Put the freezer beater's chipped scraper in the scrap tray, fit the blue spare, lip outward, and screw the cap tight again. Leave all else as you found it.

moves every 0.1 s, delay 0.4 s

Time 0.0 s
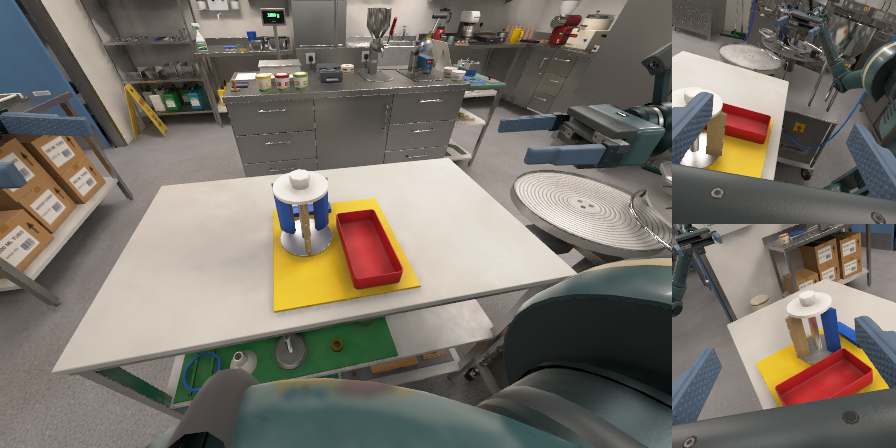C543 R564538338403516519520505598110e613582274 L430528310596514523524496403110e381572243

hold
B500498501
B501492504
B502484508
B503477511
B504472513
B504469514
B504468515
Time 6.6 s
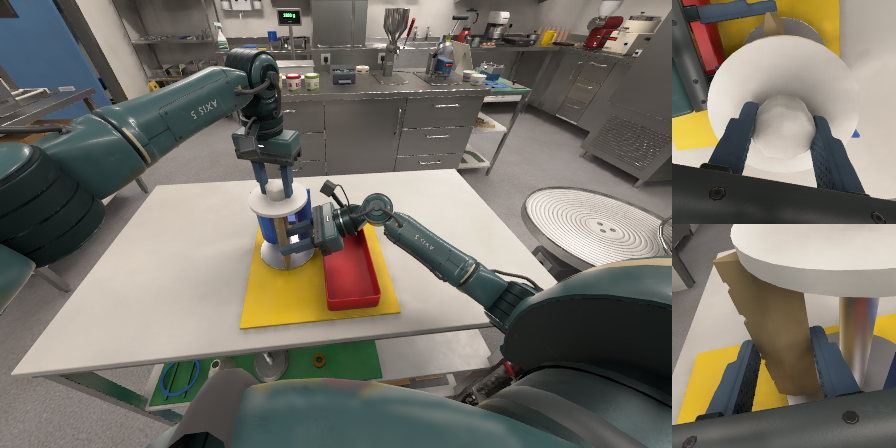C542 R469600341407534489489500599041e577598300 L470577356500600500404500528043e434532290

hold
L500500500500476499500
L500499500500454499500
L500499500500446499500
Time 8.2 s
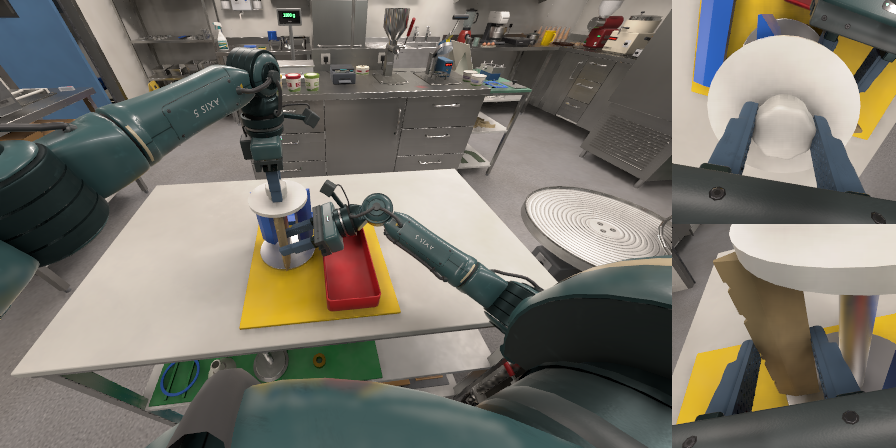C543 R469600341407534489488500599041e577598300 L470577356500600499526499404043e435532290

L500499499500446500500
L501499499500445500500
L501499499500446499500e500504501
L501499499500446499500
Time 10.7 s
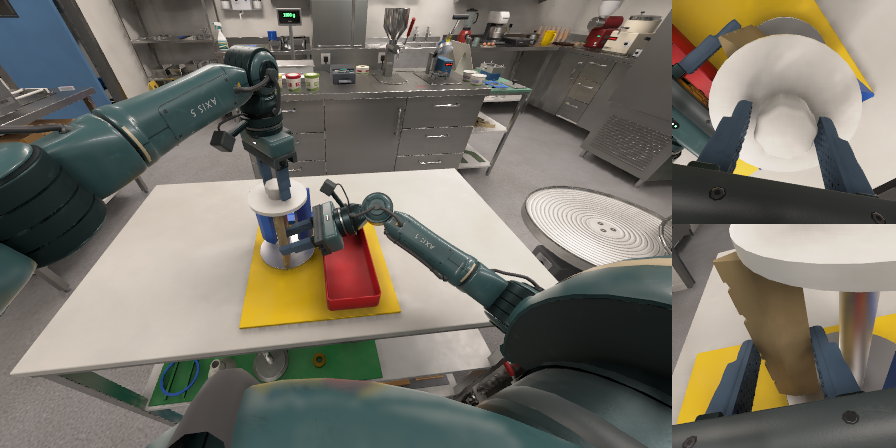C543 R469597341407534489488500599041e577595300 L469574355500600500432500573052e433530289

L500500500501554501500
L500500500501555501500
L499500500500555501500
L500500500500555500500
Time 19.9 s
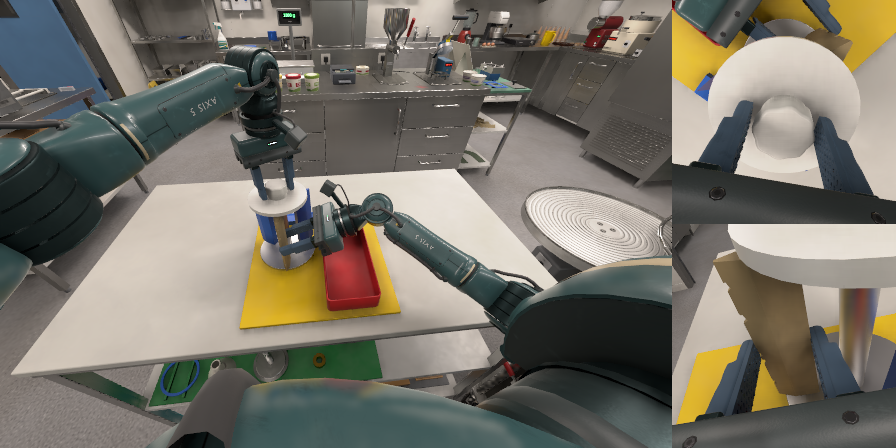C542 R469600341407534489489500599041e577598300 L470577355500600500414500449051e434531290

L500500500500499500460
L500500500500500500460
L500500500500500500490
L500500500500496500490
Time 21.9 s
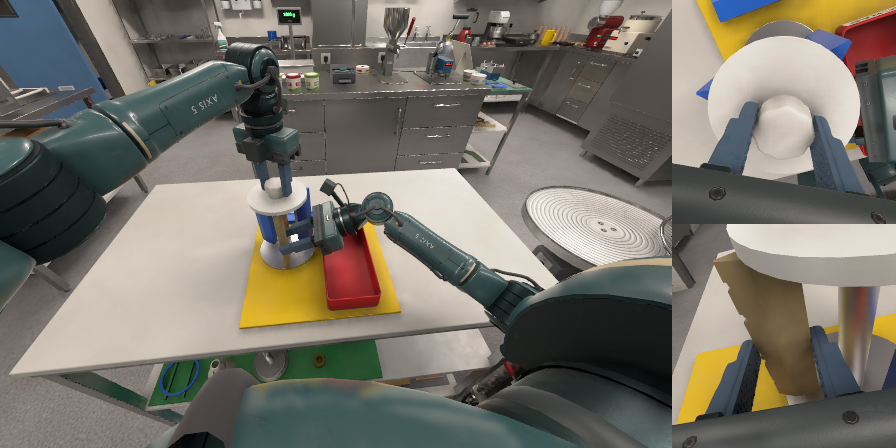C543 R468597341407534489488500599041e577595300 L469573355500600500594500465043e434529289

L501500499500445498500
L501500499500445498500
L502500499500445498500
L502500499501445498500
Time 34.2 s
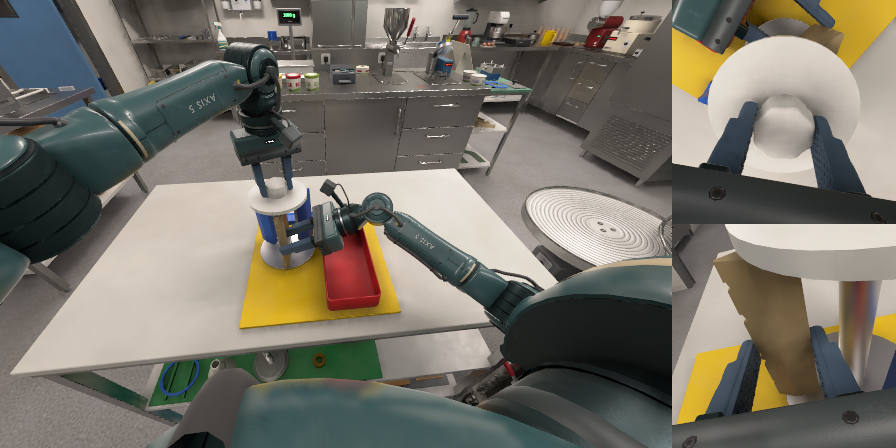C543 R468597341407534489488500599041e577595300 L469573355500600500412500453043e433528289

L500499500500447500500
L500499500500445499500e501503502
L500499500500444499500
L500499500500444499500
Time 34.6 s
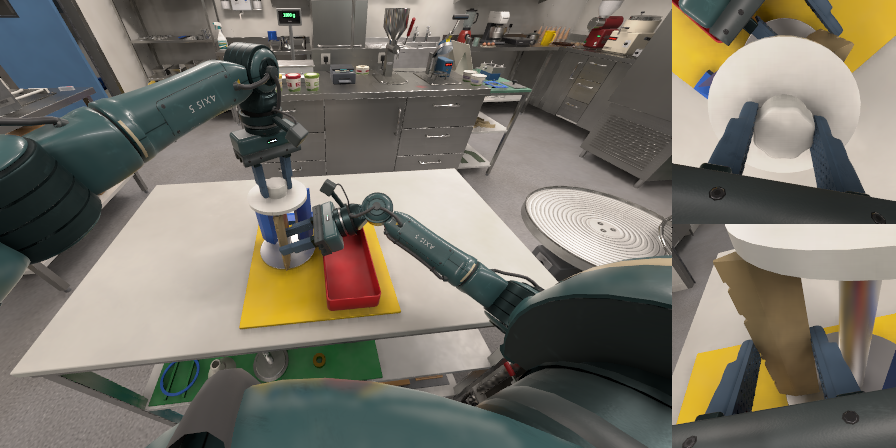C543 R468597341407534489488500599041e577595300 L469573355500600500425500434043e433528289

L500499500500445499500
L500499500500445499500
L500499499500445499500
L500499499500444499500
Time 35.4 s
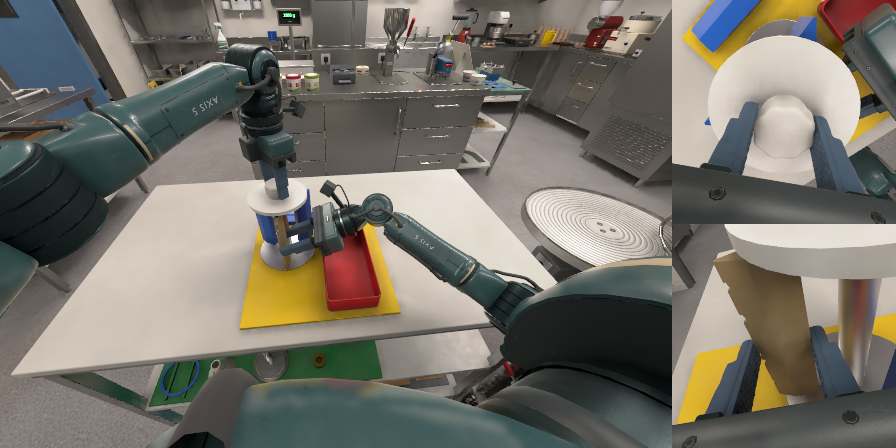C543 R469600341407534489488500599041e577598300 L470576356499600500572500430043e435532290

L501500499500445498500
L501499499500444498500
L501500499500444498500
L501500499500445498500
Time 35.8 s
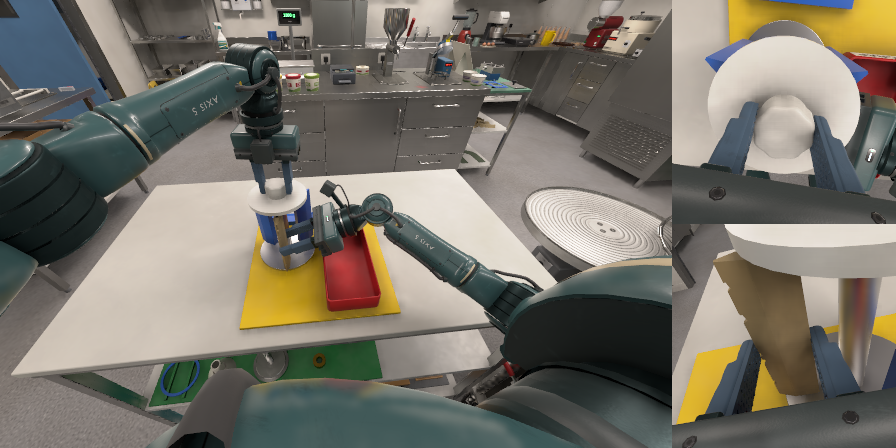C543 R469600341407534489488500599041e577598300 L470576356499600500600501506043e435532290

L501500499501445498500
L501500500501445498500
L501500500501444498500
L501500500501444499500
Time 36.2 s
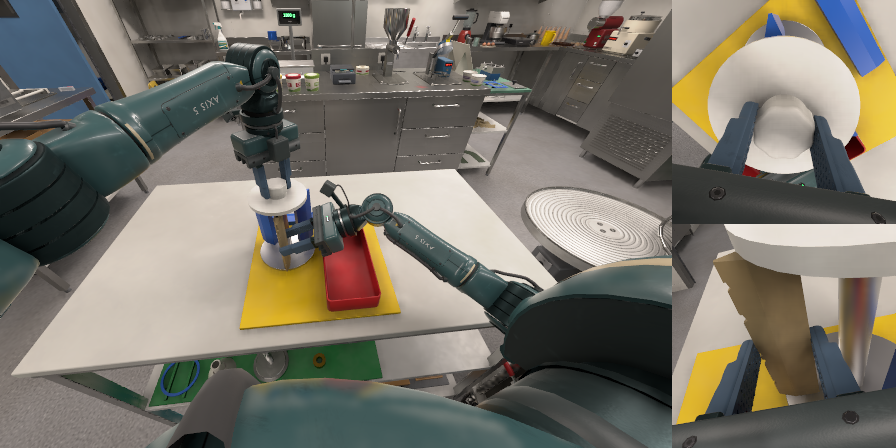C543 R469600341407534489488500599041e577598300 L469576355499600499563501577043e435532290

L501500500501445499500
L501499500501449499500
L501498500501467500500
L501497500
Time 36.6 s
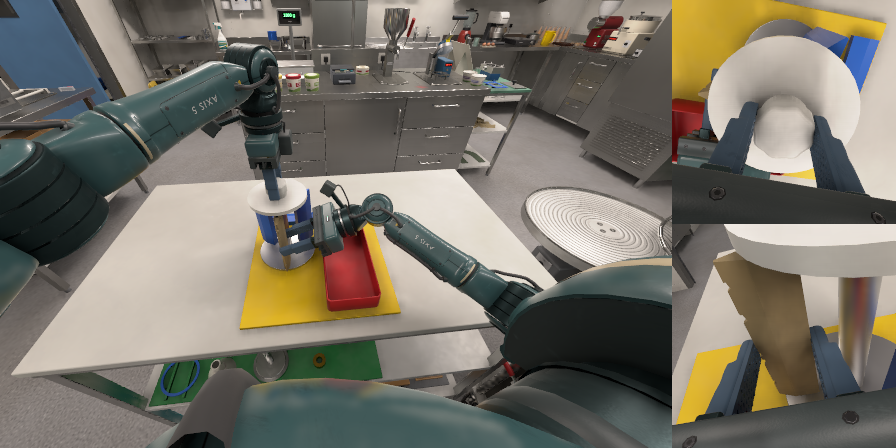C543 R469600341407534489488500599041e577598300 L469576355500600499496501600043e435532290

hold
hold
hold
L500489500
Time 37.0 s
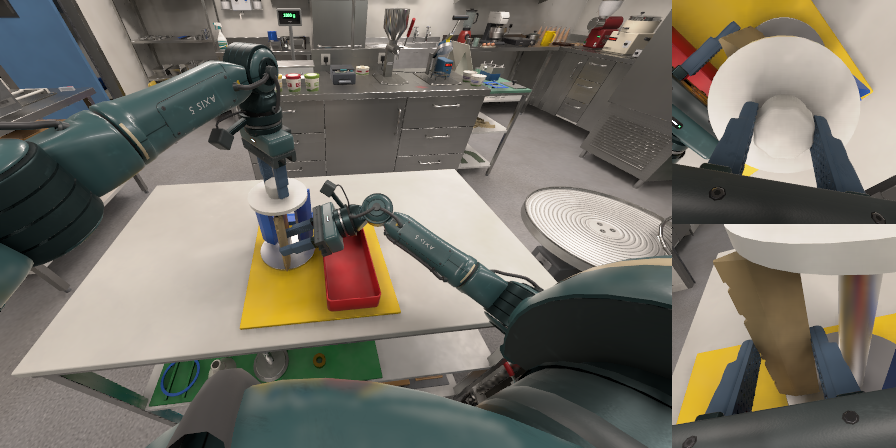C542 R469600341407534489489500599041e577598300 L470576355500600500433500574043e434532290

L497480499
L481482495502501500500e478496495
R500498500 L463491491504503500500
R499490500 L452497489509507501500
R500479500 L452500488512510503500
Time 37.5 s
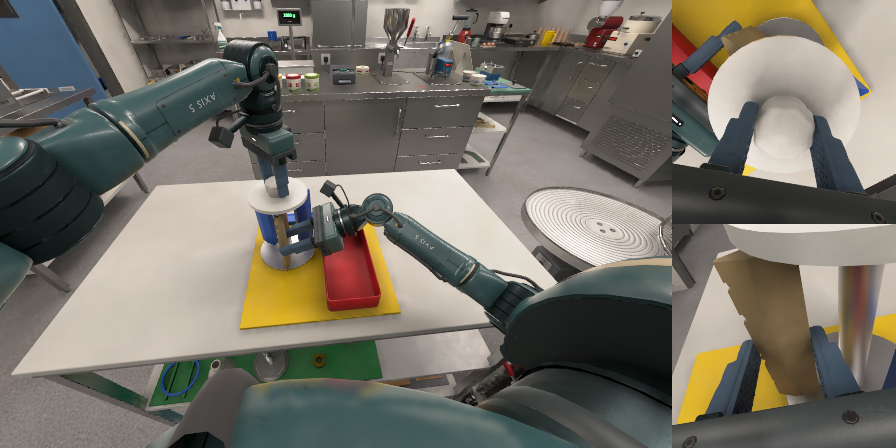C542 R469600341407534489488500599041e577598300 L470574355500600500433500574043e434531290

R500466500 L452501488514511504500
R500456500 L452501488514511504500
R500451500 L456501489511509503500
R499450500 L463500490508507503500
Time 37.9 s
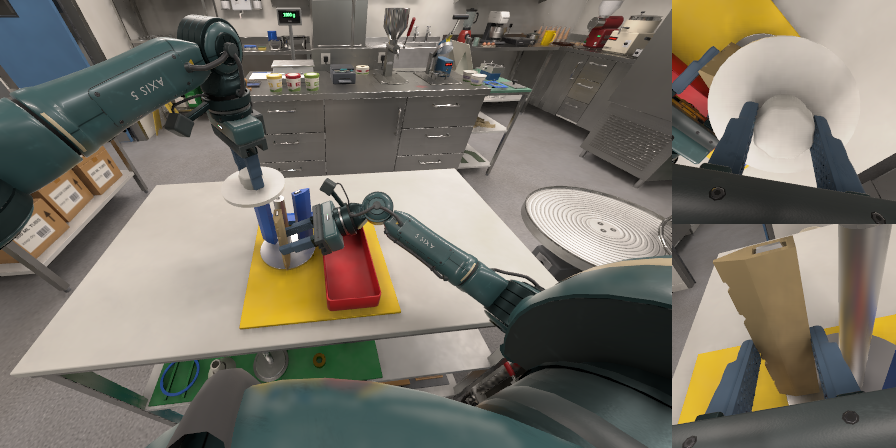C543 R468596341407534489488500599041e577595301 L456566352500600508437494577043e417527285

R500450500 L474500493505504502500
R501450500e491482518 L485500496
R504451499502500500500 L493500499
R510457498506499498500
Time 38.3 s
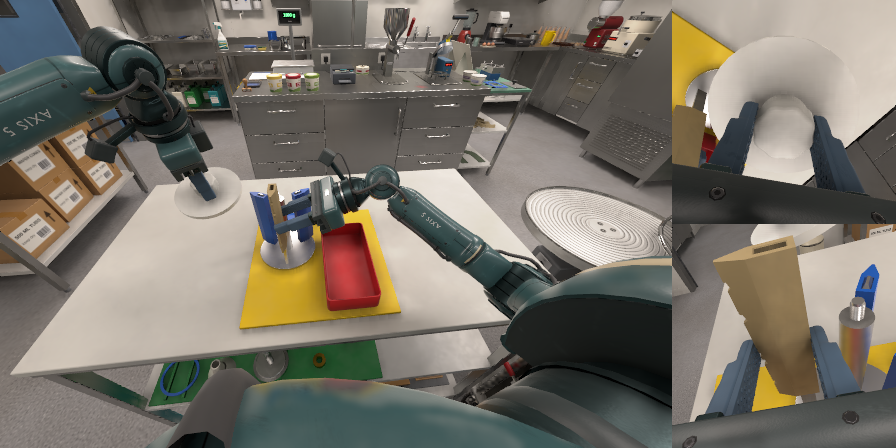C543 R469578341407535489489500599041e577589307 L435567347497596528450475583043e394530272

R523478497518496491500
R533499496530493483500
R535509496535491479500
R533511497535488477500
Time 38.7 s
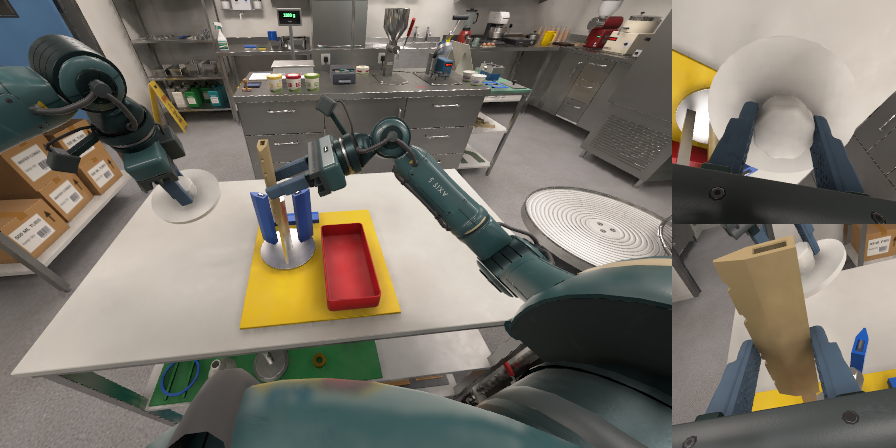C542 R470560341407535490489499599041e575583315 L428569346497595532453470583043e389534267

R530515498534485475500
R528519499531483474500
R524523499528481472500
R520526499526479471500
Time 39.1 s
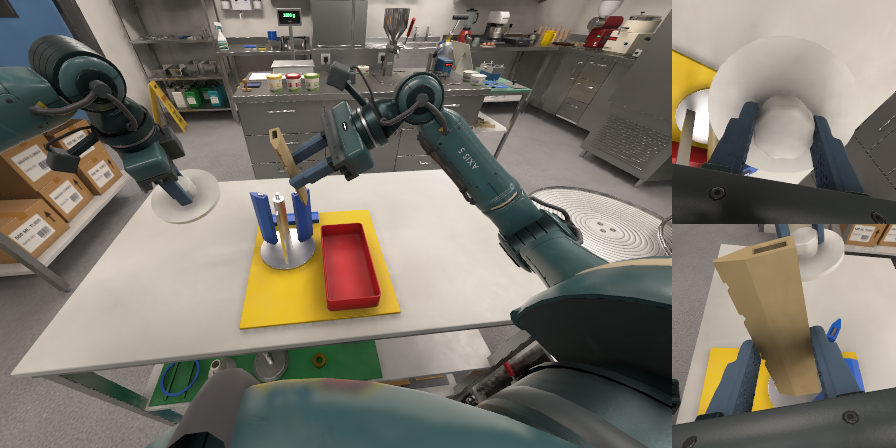C543 R482556339417556500476466591041e582572319 L428569346497595532453470583043e388534267

R516529500523478470500
R513530501520477469500
R511530501517476468500e487482511
R510531500514476468500e488477511
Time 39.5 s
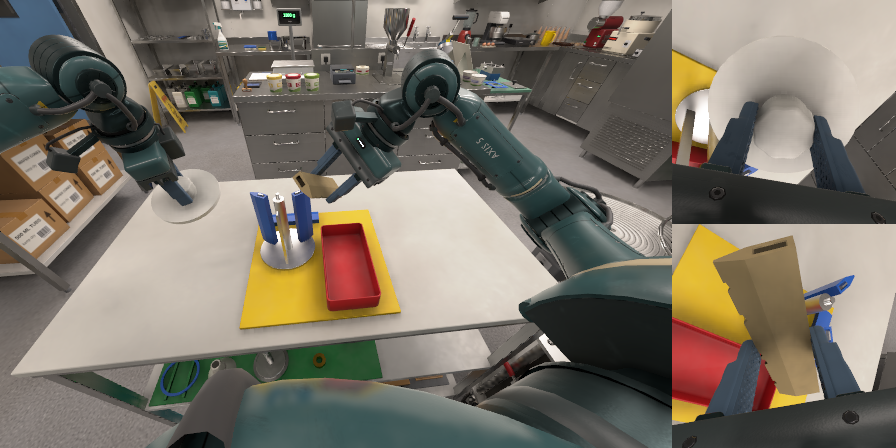C542 R494564339442580515439446557041e586563320 L428569346497595532453470583043e388534267

R511540500509480473500e491491506
R510549500505485481500
R509549499502492490500
R507541498
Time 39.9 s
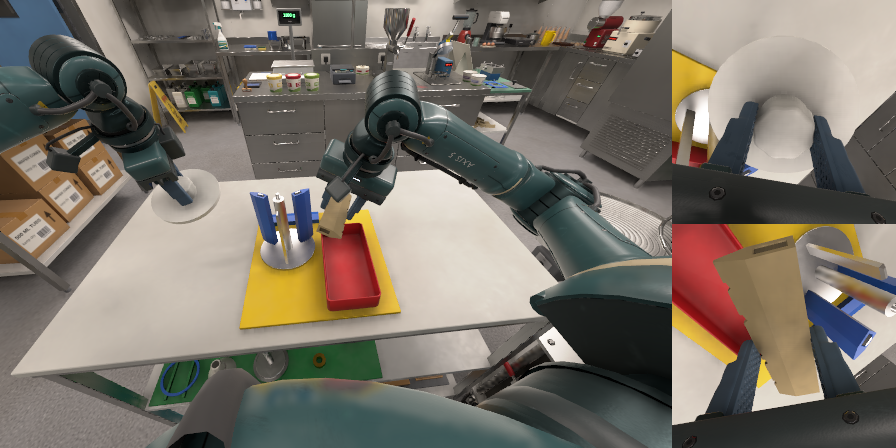C542 R500577339476593528405471515041e582558324 L428569346497595532453470583043e389534267

R504527499500500500500
R502515500500500500500
R501506500
R500502499
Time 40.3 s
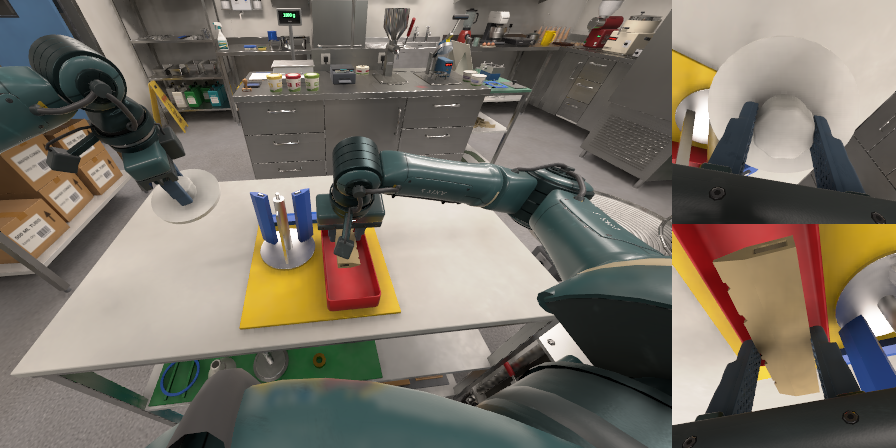C543 R505596339497594534400500491041e580558325 L428569346497595532453470583043e389534267

hold
hold
R500508501
R500517503501499501500
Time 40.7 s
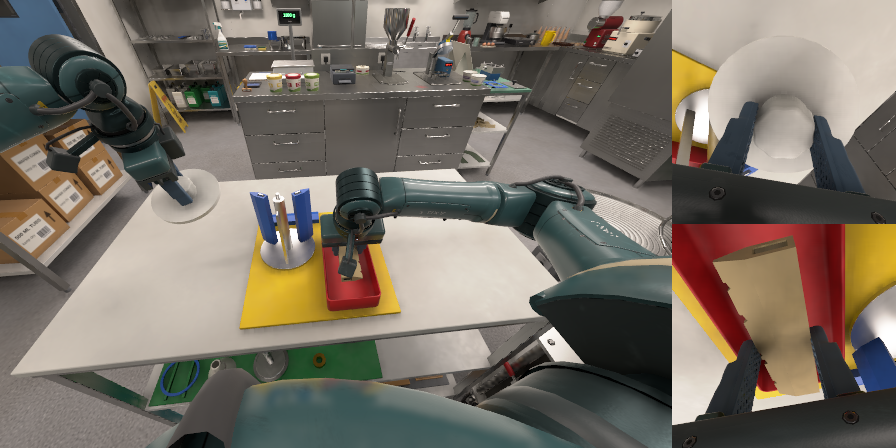C542 R506604339498594534400501491041e582561323 L428569346497595532453470583043e389534267

R500523503
R500523502501498501500
R500519501
R501514501
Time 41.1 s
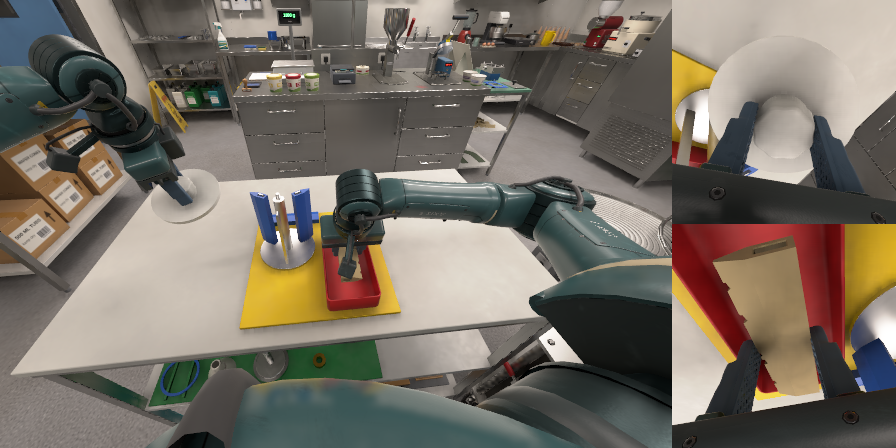C542 R506605339497594534400501491041e582562323 L428569346497595532453470583043e389534267

R500510500
R500508500
R500505500
hold
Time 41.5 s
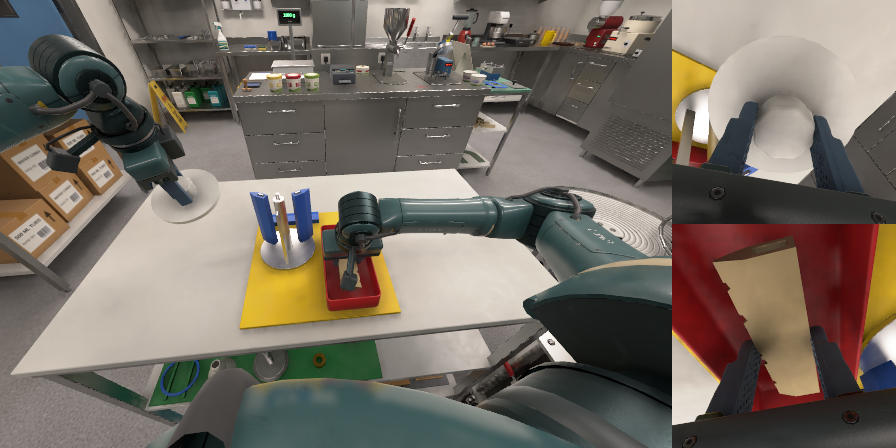C543 R506615340495594535401499488041e584565321 L428569346497595532453470583043e389534267

R500501500
hold
R500501500500500500513
R500500500
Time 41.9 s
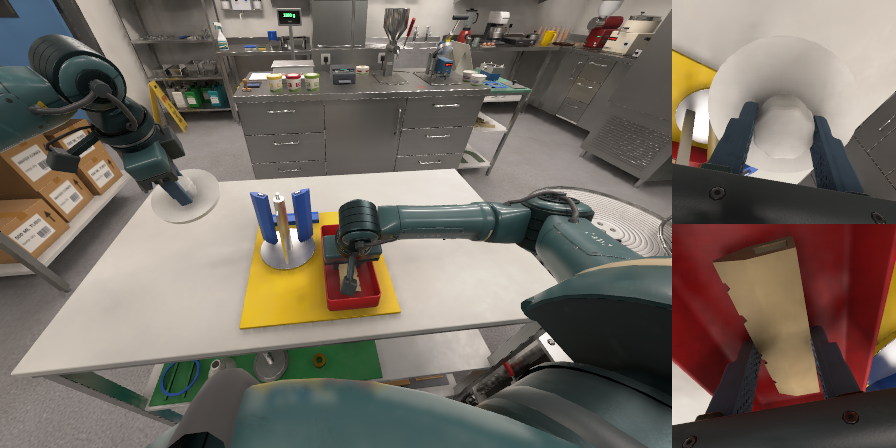C542 R506618340495594535401499488041e584567320 L428569346497595532453470583043e389534267

R500497500
R500488500
R501480502501501500500
R503469511500504501500
R506462522499509504500
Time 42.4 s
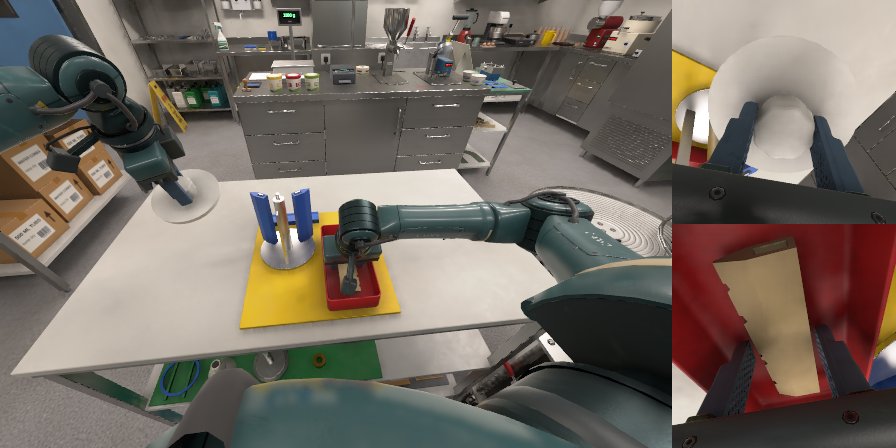C542 R506618340495594534401499488054e584567320 L428569346497595532453470583043e389534267

R507470529496524510500
R508482531494540516500
R507489528492549518500
R505491523492550518500
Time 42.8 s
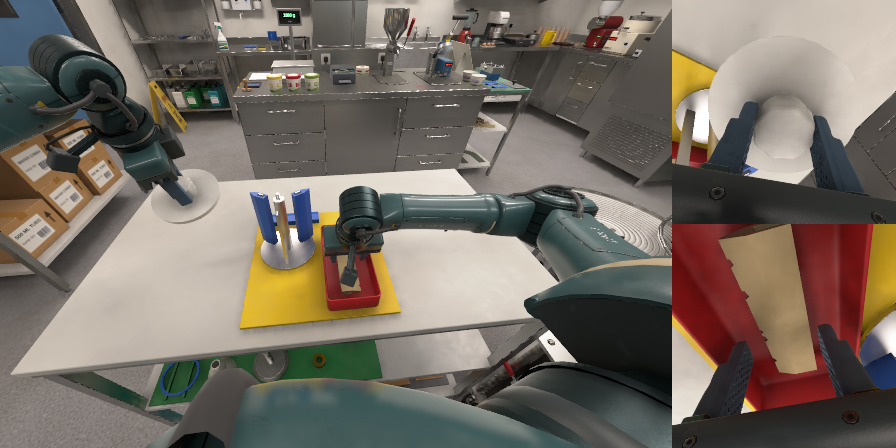C542 R506610342496594535400499491054e584563322 L428569346497595532453470583043e389534267

R501492520492550517500
R499492519492550516500
R497492519491550516500
R495491519491551515500
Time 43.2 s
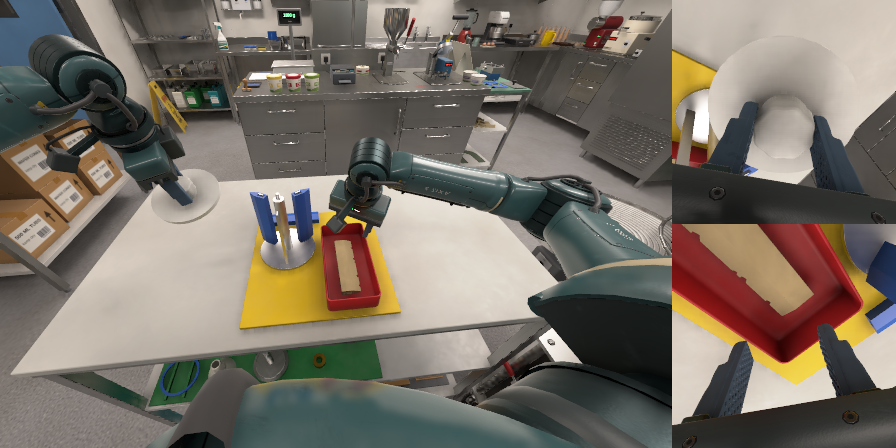C542 R509600354494595530411481542054e585561322 L428569346497595532453470583043e389534267

R492491518490551514500
R489492517489551513500
R486492515489551512500
R484492514489551511500
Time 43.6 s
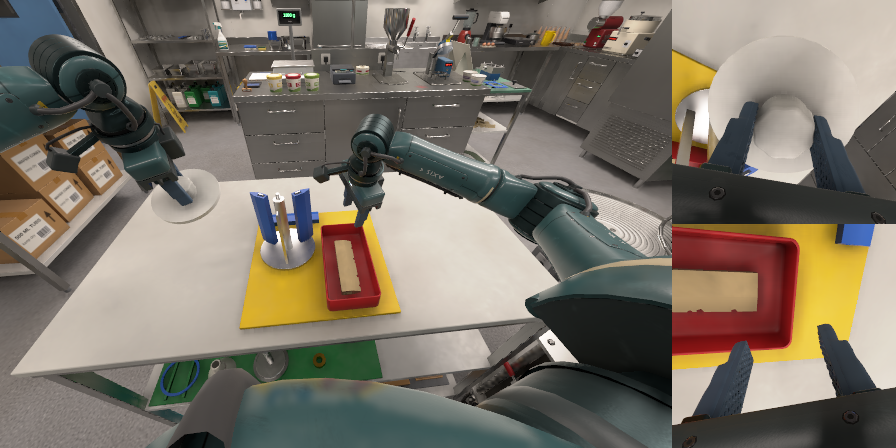C542 R509597362491597524461474588054e582563323 L428569346497595532453470583043e389534267

R483493512489551510500
R482494511488551510500
R481494511488551509500
R481493510487551508500
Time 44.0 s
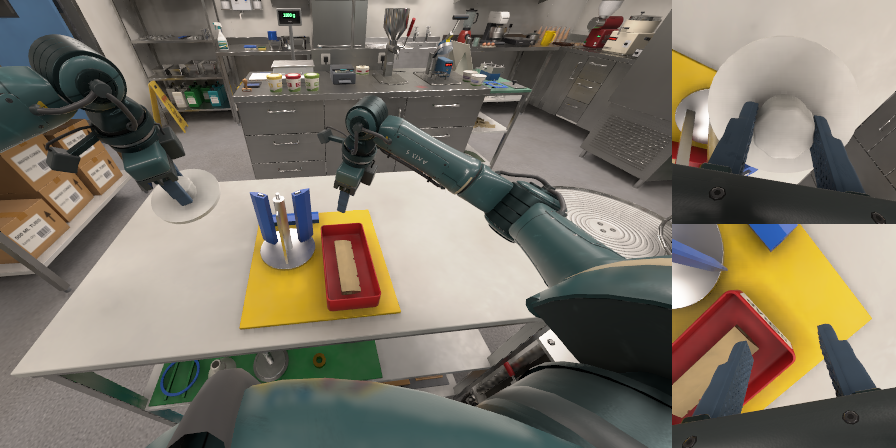C542 R504593370486598516547492588054e573564326 L428569346497595532453470583043e389534267

R481493510486551507500e470500503
R481494510486552506500
R480494510486552505500
R480494510486551504500
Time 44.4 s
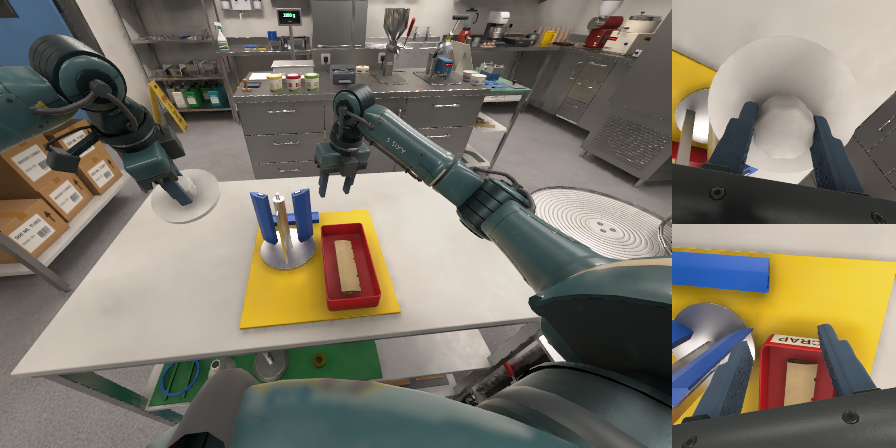C542 R497590376483598511594514530054e562565328 L428569346497595532453470583043e389534267

R480497510485551504500
R481503510485550503500
R486519507486545502500
R491533503488538501500
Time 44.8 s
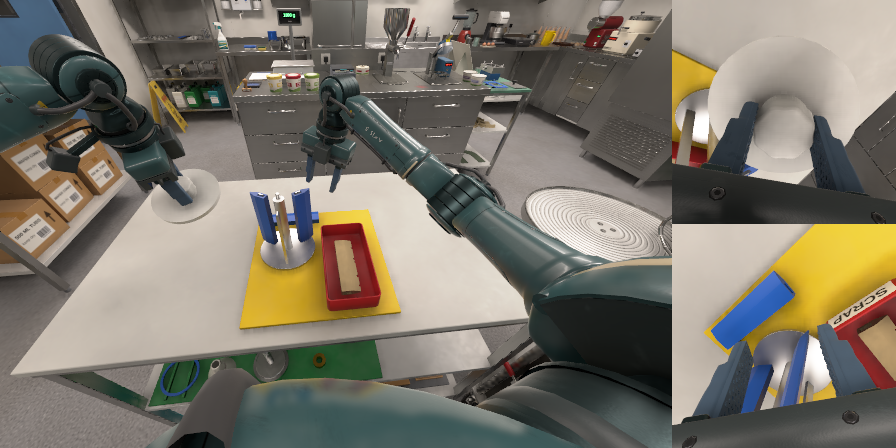C543 R488587380479598504586520453054e549563329 L428569346497595532453470583043e389534267

R494538501493523500500
R495533500498508500500
R496525500
R497515500
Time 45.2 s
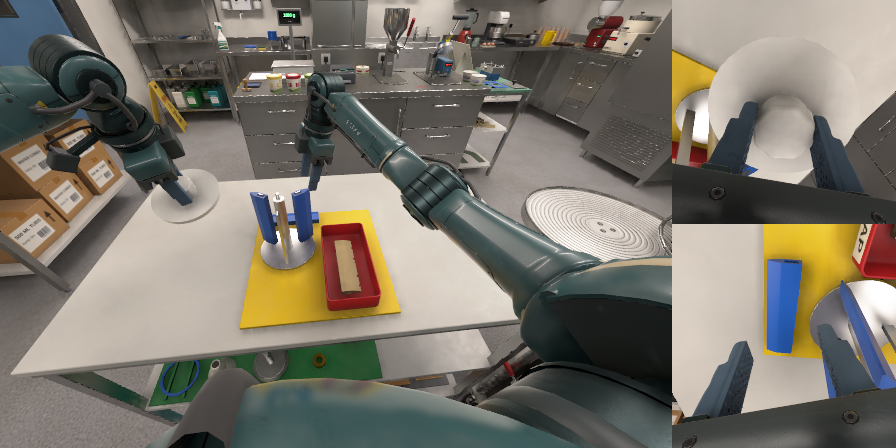C542 R480589384476597499531507405054e538560329 L428569346497595532453470583043e389534267

R498506500
hold
R500500500
hold
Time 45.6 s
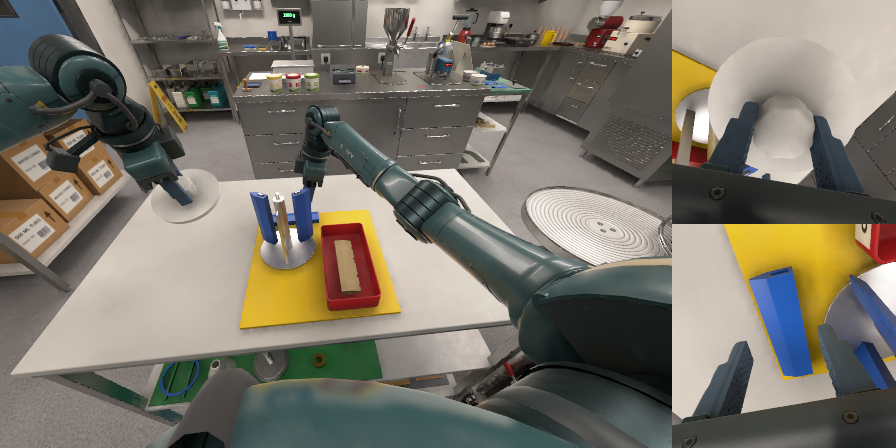C542 R478604384476597498511500401054e536566327 L428569346497595532453470583043e389534267

R500501500
R498508500
R496517500
R494522499499501500500
R494522499
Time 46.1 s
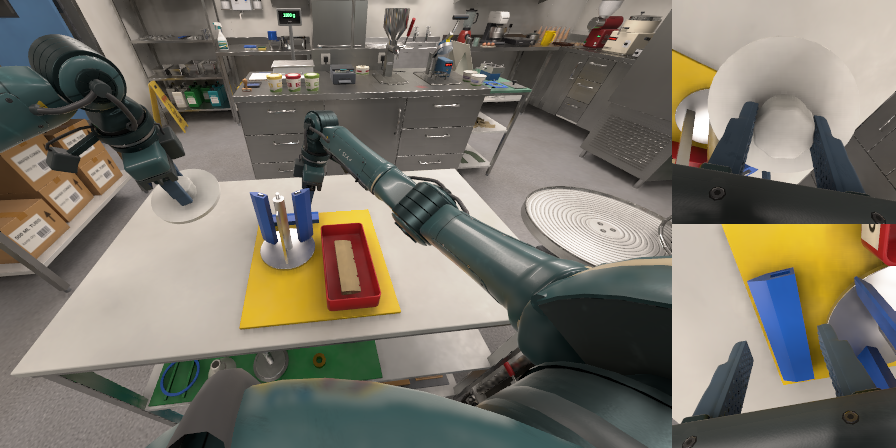C542 R477605384476597498511501401054e536566327 L428569346497595532453470583043e389534267

R495519500
R497514500
R497510500
R498508500
